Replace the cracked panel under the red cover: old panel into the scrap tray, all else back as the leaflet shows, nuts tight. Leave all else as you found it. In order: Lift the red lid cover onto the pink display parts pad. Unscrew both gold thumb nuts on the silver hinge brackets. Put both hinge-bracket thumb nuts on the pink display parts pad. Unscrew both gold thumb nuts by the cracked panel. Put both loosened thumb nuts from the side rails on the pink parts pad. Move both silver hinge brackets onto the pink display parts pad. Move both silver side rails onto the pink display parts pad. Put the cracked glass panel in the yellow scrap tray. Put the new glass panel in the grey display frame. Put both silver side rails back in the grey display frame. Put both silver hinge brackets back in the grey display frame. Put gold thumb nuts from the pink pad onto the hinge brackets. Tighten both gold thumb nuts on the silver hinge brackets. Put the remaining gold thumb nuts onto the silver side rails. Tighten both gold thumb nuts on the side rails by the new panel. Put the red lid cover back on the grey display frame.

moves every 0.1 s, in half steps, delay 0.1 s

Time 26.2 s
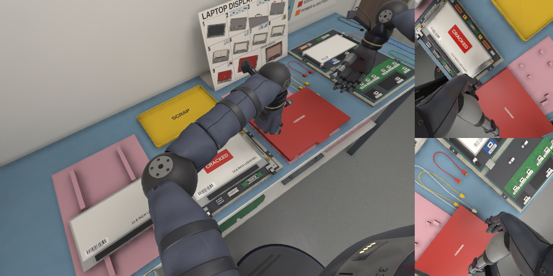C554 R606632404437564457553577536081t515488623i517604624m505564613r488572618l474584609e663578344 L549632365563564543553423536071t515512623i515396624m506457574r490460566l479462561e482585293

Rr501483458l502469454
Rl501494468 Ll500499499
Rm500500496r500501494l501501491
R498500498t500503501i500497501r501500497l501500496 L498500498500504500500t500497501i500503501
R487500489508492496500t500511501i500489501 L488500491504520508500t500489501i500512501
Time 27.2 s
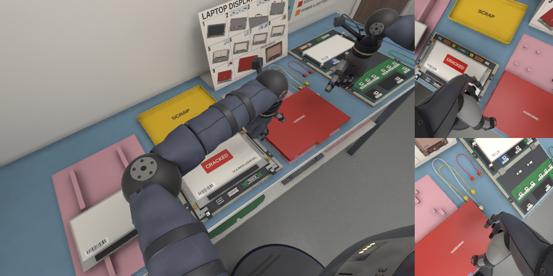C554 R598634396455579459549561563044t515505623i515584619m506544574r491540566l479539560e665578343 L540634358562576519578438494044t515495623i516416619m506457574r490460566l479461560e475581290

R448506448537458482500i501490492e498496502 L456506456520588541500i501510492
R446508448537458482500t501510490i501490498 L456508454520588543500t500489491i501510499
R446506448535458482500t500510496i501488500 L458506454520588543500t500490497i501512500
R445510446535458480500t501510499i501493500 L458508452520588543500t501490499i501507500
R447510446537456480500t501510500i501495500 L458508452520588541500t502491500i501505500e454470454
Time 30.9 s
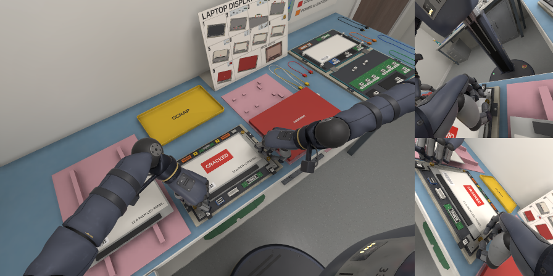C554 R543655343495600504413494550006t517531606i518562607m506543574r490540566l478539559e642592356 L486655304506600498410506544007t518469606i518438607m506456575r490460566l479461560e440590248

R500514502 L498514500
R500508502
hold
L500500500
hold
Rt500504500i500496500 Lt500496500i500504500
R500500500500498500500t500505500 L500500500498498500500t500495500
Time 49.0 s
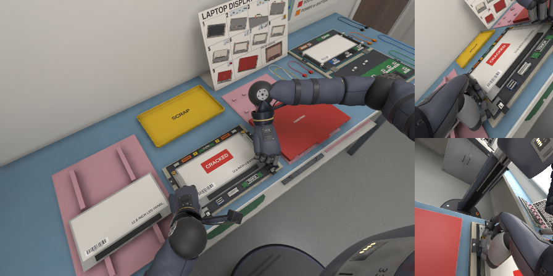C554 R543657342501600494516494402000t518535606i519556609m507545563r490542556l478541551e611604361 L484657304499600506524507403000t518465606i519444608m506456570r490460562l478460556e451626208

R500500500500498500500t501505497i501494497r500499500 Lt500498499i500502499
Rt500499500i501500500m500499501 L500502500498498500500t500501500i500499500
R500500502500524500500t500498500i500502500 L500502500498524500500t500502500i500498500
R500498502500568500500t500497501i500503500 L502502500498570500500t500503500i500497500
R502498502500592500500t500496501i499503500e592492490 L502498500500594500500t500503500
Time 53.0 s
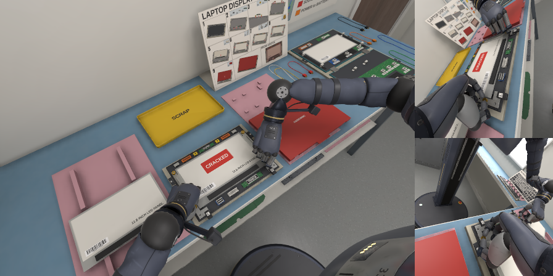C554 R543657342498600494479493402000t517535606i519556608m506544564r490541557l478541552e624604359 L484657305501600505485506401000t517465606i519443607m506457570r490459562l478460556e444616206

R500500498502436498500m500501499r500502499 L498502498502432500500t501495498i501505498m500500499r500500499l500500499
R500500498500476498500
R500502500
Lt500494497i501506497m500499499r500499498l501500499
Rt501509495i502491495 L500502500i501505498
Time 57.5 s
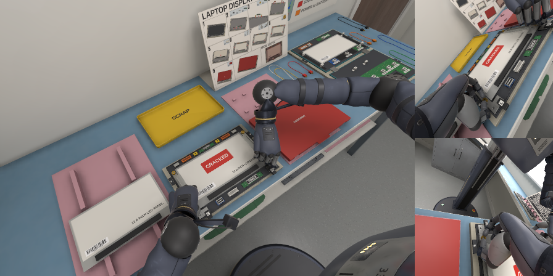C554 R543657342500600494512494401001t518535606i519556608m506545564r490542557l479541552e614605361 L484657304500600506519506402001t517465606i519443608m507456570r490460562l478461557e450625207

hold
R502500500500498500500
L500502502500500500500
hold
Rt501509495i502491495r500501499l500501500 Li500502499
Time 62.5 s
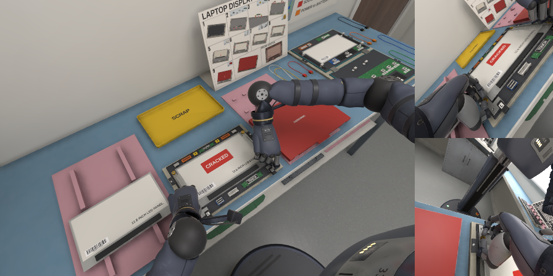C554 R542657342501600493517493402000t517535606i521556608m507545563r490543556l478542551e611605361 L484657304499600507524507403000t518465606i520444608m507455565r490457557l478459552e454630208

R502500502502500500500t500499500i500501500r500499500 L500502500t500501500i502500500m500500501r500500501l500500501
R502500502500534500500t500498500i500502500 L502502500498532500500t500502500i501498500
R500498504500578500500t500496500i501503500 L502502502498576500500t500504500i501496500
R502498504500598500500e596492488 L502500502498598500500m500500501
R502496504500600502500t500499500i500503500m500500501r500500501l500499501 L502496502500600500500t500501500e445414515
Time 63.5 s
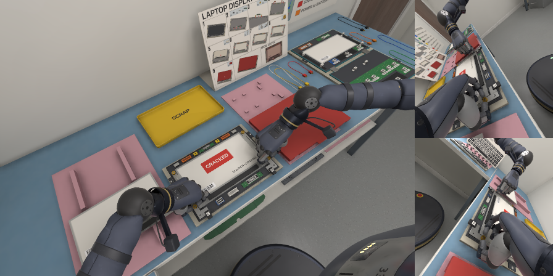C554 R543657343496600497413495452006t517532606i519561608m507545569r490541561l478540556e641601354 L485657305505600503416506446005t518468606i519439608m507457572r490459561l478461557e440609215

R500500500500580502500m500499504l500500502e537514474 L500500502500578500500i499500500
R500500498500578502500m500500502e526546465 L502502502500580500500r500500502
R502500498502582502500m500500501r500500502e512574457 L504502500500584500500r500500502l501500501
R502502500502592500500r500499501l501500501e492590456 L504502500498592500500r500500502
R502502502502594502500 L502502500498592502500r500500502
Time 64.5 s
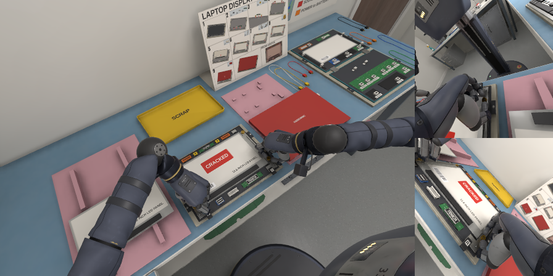C554 R544657343495600504420494559005t517532606i518561608m507544574r490540566l479539559e645621341 L485657304505600497415506553005t518468606i518439608m506457574r490459566l478461559e445609247

hold
R500500500500498500500t500504501i500496500 Lt500496501i501505500
R498500500500496500500i500495500 L500500498502496500500
R498500500500496500500t500504500i500495500 L500500498502494500500t500496500i501506499
R500500500500488500500t501498500i501495500 L500500500500488500500t500499500i500503500
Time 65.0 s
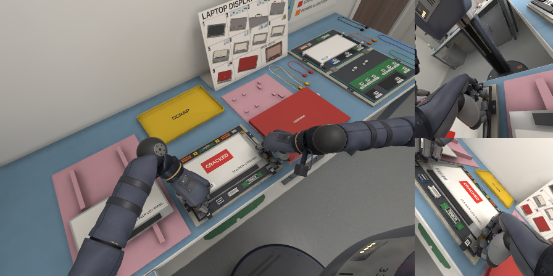C554 R543657344495600504419494558002t517535607i518559608m507544574r490540566l479539559e645621341 L486657305505600497415506552001t518465607i519442608m506457574r490459566l478461559e445609247

R498502500500454498500t501500498i501498498 L500500500498456500500t500498498i500504498m500500499r500500499
R498502500500422498500t501505497i501494496m500500498r500500498l500500498 L498502500500422500500t501498498m500500498r500500498l501499498
R498500498498414500500t501510495i502491494m500500497r500500497e518422535 L496502500500414500500t501496498i501505498m500500497r500500497e478502417
R498500498498418502500t501511495i502490495m500500497l501500497e502422540 L496500500500420500500
R500500500498422502500t501511494i502489494m500500497r500500497e486438537 L496500500500422500500m500500498r500500498l500500498
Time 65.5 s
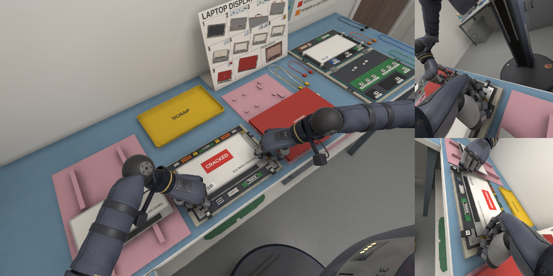C554 R543658343495600501400495506000t517535606i519557608m507544572r490540564l479540558e649609346 L485657305506600499400506499000t517465606i519443608m506457572r490459564l479460558e442610234

R500500500498424500500m500500497r500500497l501501498 L496502498502422500500
R500500498500422500500m500500497l500500498 L498502498502420500500
R498500498500418502500m500500497r500500497l500500498 L498502498500418500500
R498500498498414500500 L498502498500414500500
R498500498500410500500m500500497r500501497l500501498 L498502498500412500500e515522445
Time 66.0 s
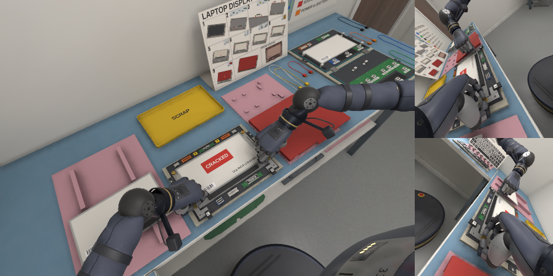C554 R543657343495600496423494436000t518535606i518557608m507544567r490540560l479540554e641602354 L485657305504600503428505431000t518465606i519443609m506457570r490460562l479461556e439608215

R500500498500410500500 L500504498502412500500e538566454
R500500498500410500500m500500497r500501498l500501498 L500504498502410500500e557594469
R500500496500404500500 L500504498500404500500e562594491
R500500498500406500500m500501498r499501498l500501498 L500502498500404502500
R500500498500440500500 L500502498500438502500
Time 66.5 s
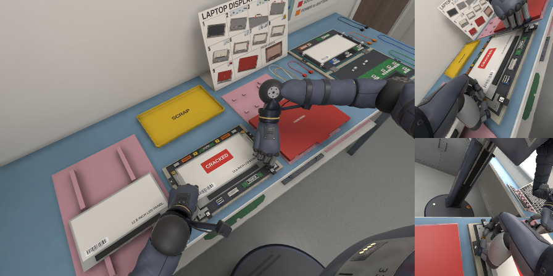C554 R543657342499600494490494401000t517535606i519556608m507544564r490541557l479541552e619606360 L484657304501600506497506400000t517465606i519444608m506457570r490460562l479461556e449624205

L500502500500476502500
L500502500
hold
hold
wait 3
R500498498
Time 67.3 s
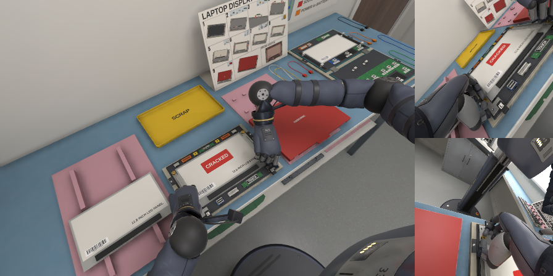C554 R543657342501600494516494402001t518535606i519556608m507545563r490542556l478542551e611606360 L484657304498600506524506403000t518465606i519444608m506457570r490460562l479461556e454630208

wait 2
R500498500500498500500t501506498i501494497r500501500 Lt500498499i500502499
R498498500500502500500t500501500i500499500r500500499 L500502498500504500500t500500499i500501500
R498496502500540500500t500498500i500502500r500499500e536494500 L500500500500542500500t500502500i500498500
R500496502500582500500t500497500i500503500r500499500 L502500500498584500500t500504501i500497500
R502498504500598500500t500496500i500503500 L502498500498598500500t500504501i500496500e448422492
R502498504500598500500t500499500i500504500m500500501r500500501l500500501 L500496502500598498500t500501500e445412517
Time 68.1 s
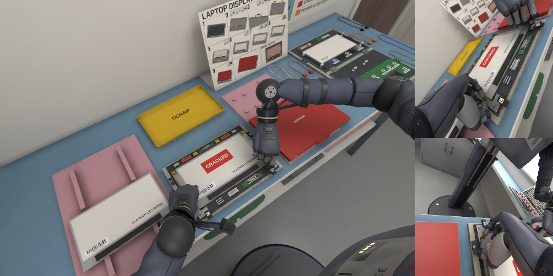C554 R542657342499600494487494401003t518533606i519558608m507545563r490541556l478542551e619605360 L484657304500600505493505400003t517467606i519442609m506457570r490460562l479461556e449623206

R502498504500596500500m500499505r500500504l500498504 L498496504502594498500i500498500e452418536
R502500502500594502500m500499506r500499504l500499503 L496496504502592498500m500500502r500500502l500500502
R502500502502590502500m500500506r500499506l501498505 L500496502502590498500t500499500i499499499m500500503
R502500502500586500500m499500506l501500503 L502498502500586498500m500500503r500500502
R502500500500582502500m499499505l500500503e545498476 L502498502500582498500m500500502r500500502l500500502
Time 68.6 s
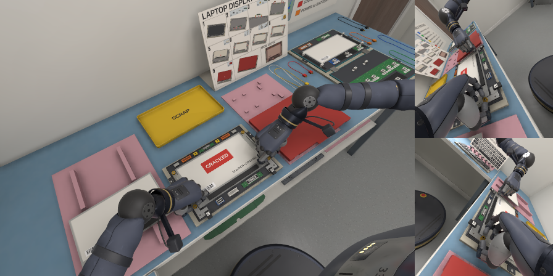C554 R543657343496600497415495448006t518532606i519562608m507544568r490540560l478540554e642601354 L485657305504600503419505442005t517468606i519439608m506457572r490460564l478461557e440609216

R502500498500580502500r500500502l500500502e536530466 L502500502500582498500
R502500498500580502500m500500502r500500502e522560459 L502502500500582500500
R502502500502584500500r500500502l500500501e504576458 L502502500498584502500
R502504502502592500500r500500502l500500501 L502502500498590502500
R502502502502588500500 L502502500500584502500
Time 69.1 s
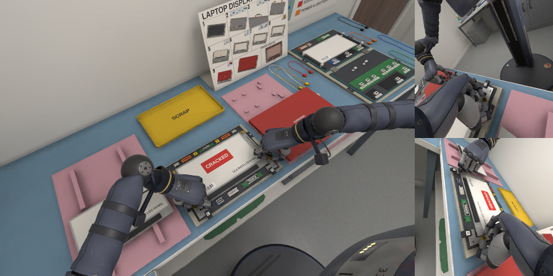C554 R543657343495600501403495522005t518532606i519562608m506544574r490540565l478540558e650611345 L485657304506600499402506516005t517468606i518438608m506457573r490460566l478461559e443611236

R500498502502552500500 L500502500500550500500
R500498500502518500500
R500500500l501499501 L500500500498502502500
hold
L500500500
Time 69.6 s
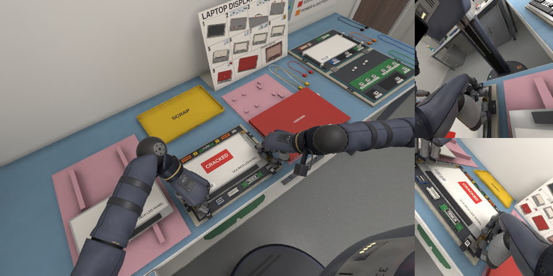C554 R543657343495600504420493560005t518532606i519562608m506544574r490540566l478540559e645621341 L485657304506600497416507553005t517468606i518438608m506457573r490460566l478461559e446610247

Lm500500501
Rt500501500i500498499 Lt500499500i500502500
R500500500500498500500t500505500i500495500 L500500500500498500500t500495500i501505500
R500500500500496500500i500495500 L502500500500496500500
R500500500500496500500i500495500 L502500500500496500500i501505500e494492494
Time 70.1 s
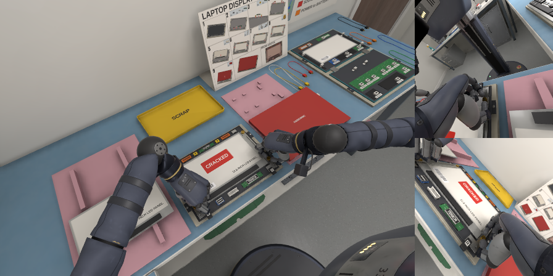C554 R543657343495600504419494559002t518535606i519559608m506544574r490540566l479539560e645621341 L485657305505600496415506552001t517465606i518441608m506457574r490460566l478461559e446610247

R498500500500494500500t500497500 L500500498500494500500t500503500i500501500e494494494
R498502500500466498500t500500499i500497498 L500502500500468500500t500499498i500503498m500499499l501500499
R498502500500428498500t501502498i501496498m500500498r500501498l500501498 L498502500502430500500m500500497r500500498l501500498
R498502498498414500500t501504498m500500497r500500497l500500497e523424531 L496500500502414500500t501496498i501503498r500500497l501500497
R498500498498418502500m500500497e506420538 L496500500500416500500m500500497
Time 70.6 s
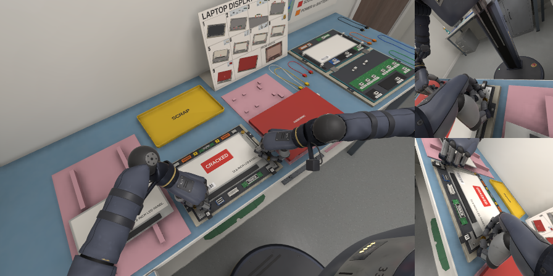C554 R543657343495600502404495526001t518534606i519556608m506544573r490540565l479539559e648615344 L485657305505600499402506519000t517465606i518443607m506457572r490460565l479461558e443610240

R500500500498422500500m500500497r500500497l500500498e490434539 L498500500500420498500i500504499m500500497r500500497l500500498
R500500500500424500500t500504498m500500497l500501498 L498500500502422500500i500504498r500499498l500499498
R498500500500422502500i500496498r500501498e467488524 L498500498502422500500t500495498i500505498m500500497r500499498
R498500498498418502500 L498502498500420500500r500499498l500499498
R498500498498414500500 L498502498500416500500
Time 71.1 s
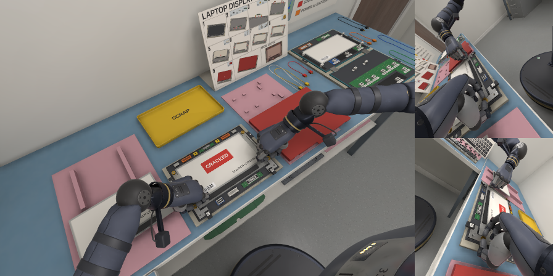C554 R543657343495600498412494454001t517535606i519556608m506544569r490541561l478540555e645602352 L485657305505600503415505447000t517465606i518443608m506457568r490459561l479460555e440610219

R498500498500412500500t501505498m500500498r500501498l500500499 L498502498502412500500t501494497i501506497m500499498r500499498l500500498e511514441
R498500498500408500500t501506498i501494498l500501498 L500502498502410500500e532554450
R500500496500406498500 L500502498500408500500t501493497i501507497m500499498r500499498l500499498e545574468
R500502496500402498500t501508497i501493497m500501498r500501498l500501498 L500502498500402500500
R500502498500402500500t501509496i501492496m500501498 L500502498500400500500t501492496i501508496m500500498r499499498
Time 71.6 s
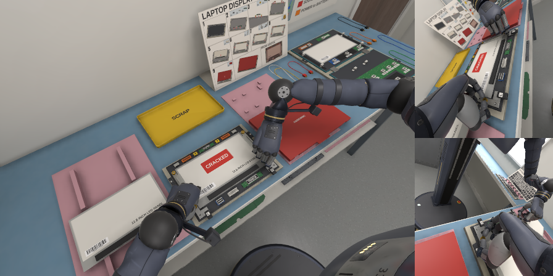C554 R542657342498600494468494405001t518534606i519556608m506544567r490542559l478541554e625605359 L484657305502600505474506403000t517465606i518443608m506456566r490458559l478459553e445618206

R500500498500432498500 L498500500502430500500
R500498500502472498500m500500498r499501498l500500499 L498498500500472502500
R500498500 L500496500
R500496500
R500496500 L500496500500500500500
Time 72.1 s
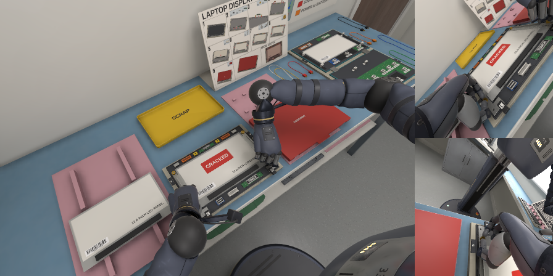C554 R543656342500600494517494402001t518534607i518556608m506545564r490543557l478541552e611606360 L484656304499600506524506403000t518465606i518444608m506456564r489457557l478458552e452628208

R500494500 L500496500
R500494500 L500494500
R500494500 L500494500
R500492500 L500492500
R500490500 L500492500
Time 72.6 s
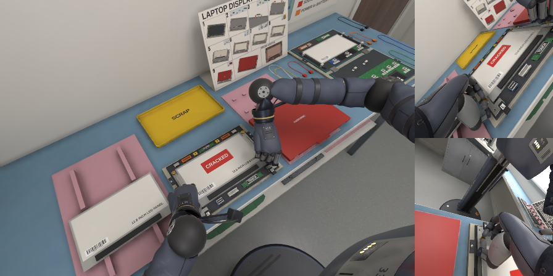C554 R543655342501600494516494402001t518535607i518556608m506545563r489543556l478541552e611606361 L484655304499600506524506403000t518465606i518443608m506456564r489457557l478458552e452628209

R500490500 L500490500
R500490500 L500488500
hold
hold
hold
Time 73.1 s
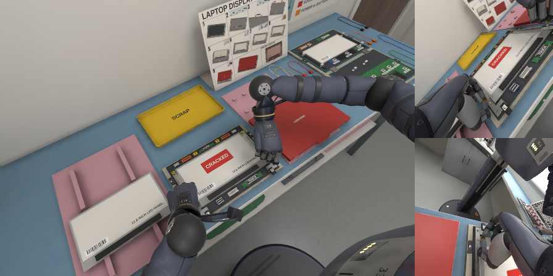C554 R542653342501600494516494402001t518535607i518556608m506545563r489543556l478541552e611605361 L484653304499600506524506403000t518465606i518443608m506456564r489457557l478458552e451627210

R513498513500510500500 L517500517500504500500
R527498529500524500500e542486502 L536500536500510500500
R538500542498532500500 L550498550500514500500
R542502550498538500500 L559498557500516500500
R549502556500544500500 L565500567500518500500
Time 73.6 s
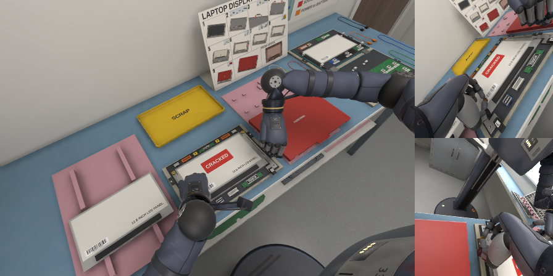C554 R549653349500600494498494400001t518535607i518556608m506545563r489543556l478541552e619603361 L492653313499600506516506401000t518465606i518443608m506456564r489457557l478458552e454631219

R551500560500548500500 L571500573500520500500
R553500562500550500500 L574500575500520500500
R555500562500550500500 L574500575500520500500
R555500562502548500500 L573500573502520500500
R553500562502548500500 L573500573502520500500
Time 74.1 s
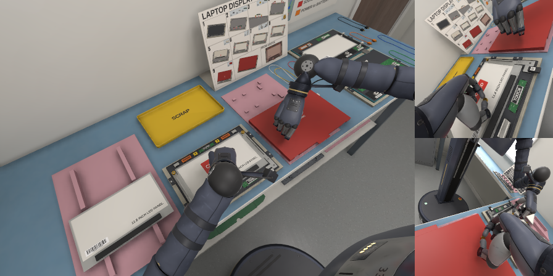C554 R563653366497600494454494412001t518535607i518556608m506545563r489543556l478541552e639599356 L512653333500600505497505400000t518465606i518443608m506456564r489457557l478458552e464635244

R551500562500550500500e555472477 L573498573502520500500
R553500562500550500500 L574498575502520500500
R553500562500550500500 L574500575502520500500
R555500562500550500500 L572500575500520500500
R553500562502548500500 L572500575500522498500e547466570
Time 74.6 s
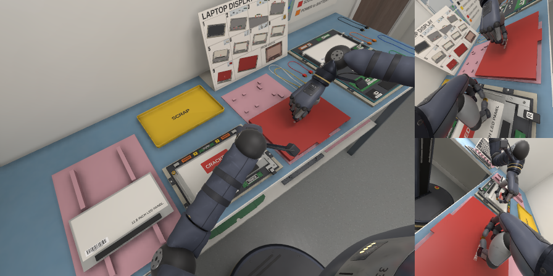C554 R577653383495600496418494443001t518535607i518556609m506545563r489543556l478541552e653593350 L532653353501600505478505403000t518465606i518443608m506456564r489457557l478458552e477632265

R553500560502548500500 L574500575502522498500e533446573
R551500558500548500500 L569500571502520500500e525428573
R547500556500544500500 L563500567502518500500e529422567
R540506546502538500500 L553504556502514498500e531432555
R530512535502528500500 L540510542502510498500e528448539
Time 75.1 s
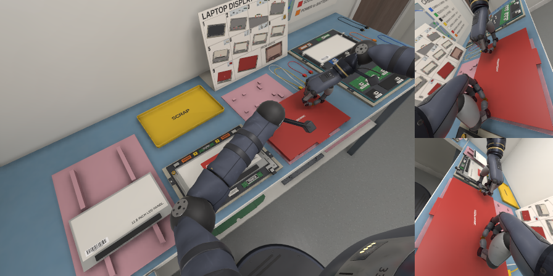C554 R591653399494600499402494483001t518535607i518556609m506545563r489543556l478541552e661588345 L552653372501600505460505409000t518465606i518443608m506456564r489457557l478458552e488616285

R517516519500516500500 L521516525502506498500e517470521
R504520506 L504520508e502488506
R498518498 L496518500e496496500
R498510498 L496510498e496498500
R500504500502500500500 L500504500t500493496i502508495m500499499r500500499l500500499e498496500
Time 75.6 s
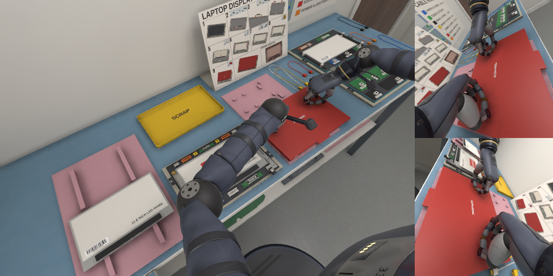C554 R594657402494600499400494493001t518535607i518556609m506545563r489543556l478541552e662588344 L556657377503600505456506410000t518465606i518443608m506456564r489457557l478458552e492608291

L500502500
hold
hold
Rt501505498i501496498 Lt499496499i500504498
R500502498500498500500t500501500i500499500 L500502500500498500500t499500500i499500500e496490504
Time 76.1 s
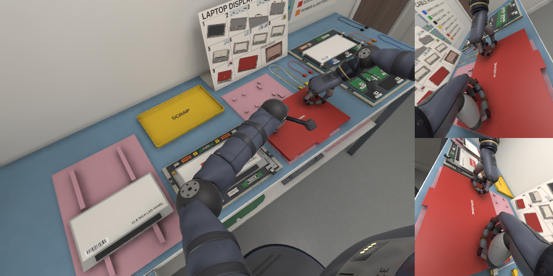C554 R594657402494600500400494493001t518535607i518556608m506545563r489543556l478541552e662588344 L556658377503600505456506410001t518465606i519443608m506455563r490457556l478458551e492608291

R500502500500500500500t500498500i500502500 L500502500500500500500t500502500i500498500e494484506
R500502500t500497500i500503500 Lt500503501i500497500e494486504
R500496500t500495501i499505500 L498494500t500505500i500496500
R500484498t500496500 L498482500t500502500i499496500m500500501r500500501l500500501
R496466496t500499500i499504500m500499504r500498504l501498502 L496466496500502500500m500501505r500500503l501502502
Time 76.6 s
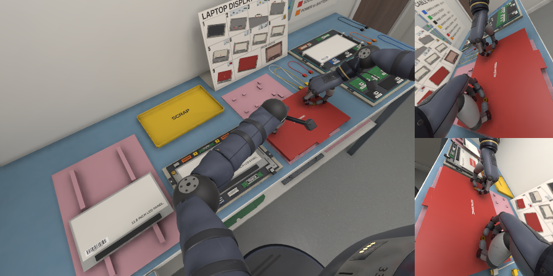C554 R594657402494600500400494494006t518531607i518560608m506545563r489543556l478541552e662588344 L556657377503600505456506410006t518469606i519440608m506455563r490457556l478458551e491605292

R486454493500502500500m500499507r500499504l501498503 L486454491500508500500m500502507r500501503l501502505
R461462482500508498500m500498507l501498504 L451462474498526502500i500499500m500502508r500502507l501501503
R433478469500514496500i500500499m500500506r501498504l500499505 L414478458496546502500m500500506l501501506e414476468
R414488462500518494500m500500502r501498504 L389490447496556502500m500500502r500500504e408484456
R406492458500520496500m500500502l500501503 L381494441496562502500m500500502r500500502e416486452
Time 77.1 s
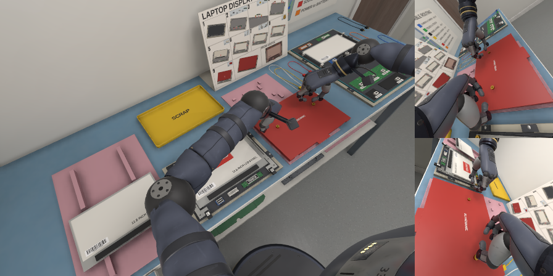C554 R587649399495600500400495499007t517531607i518563608m506543571r490541561l478539556e663586344 L546649371502600504440504420006t518468606i518437608m506457572r490459563l478460556e479600288

R406494456500520496500m500500502r500500502l501500502 L381496437496566502500m500500502r500500502l500500502
R408494456500520496500r500500502 L381494439496566502500
R406494456500522498500 L379496439496566502500
R406496456500522500500m500501501e457516528 L379498439496566500500
R408498456500522504500 L379498437496566498500
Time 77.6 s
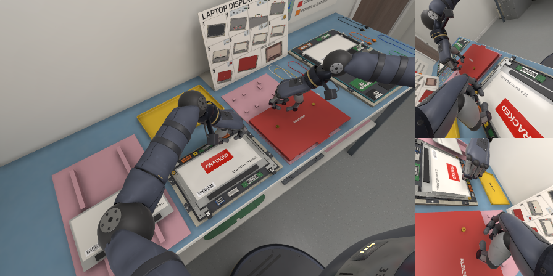C554 R558647386500600501402500520007t517531607i518563608m506543574r491540565l479539560e655590349 L510647354500600501404501473006t518468606i518437608m506457574r490459566l479461560e461599276

R408498458500522506500 L379498437498566496500e479484485
R408498456500520504500 L379498437498564494500e486480493
R410498458502520504500 L379500439498564496500e492478500
R418504462502520504500 L389506445498558496500
R430510467502516504500 L408512454496550496500
